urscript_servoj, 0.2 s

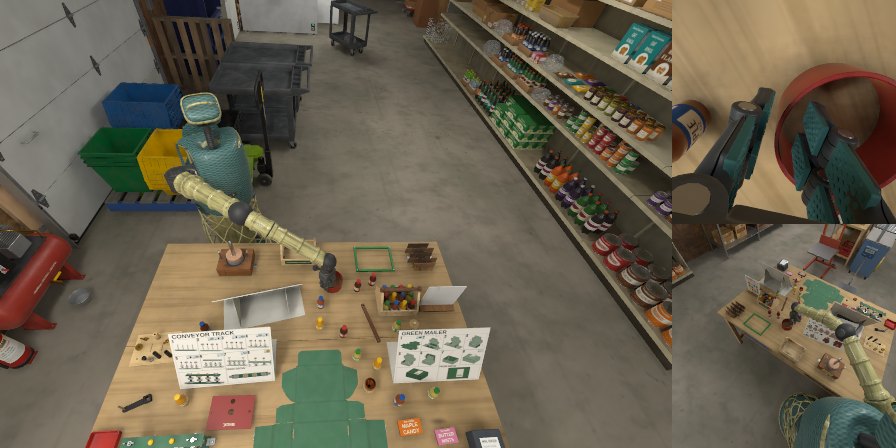R joints 102 -18 35 45 -35 -63 26, 891 243 64, 0 0 -100, -29 96 0, 28. Torso joints 704. Base. Camera 1564 -231 1518, -53 40 -75, 55 84 6
servoj([1.7869, -0.3122, 0.6128, 0.7939, -0.6071, -1.1013, 0.4554])
rq_move(192)
set_torso([0.704])
set_base([0.000, 0.000, 0.0000])

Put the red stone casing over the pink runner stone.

servoj([1.7852, -0.3127, 0.6132, 0.7895, -0.6064, -1.1047, 0.4537])
rq_move(252)
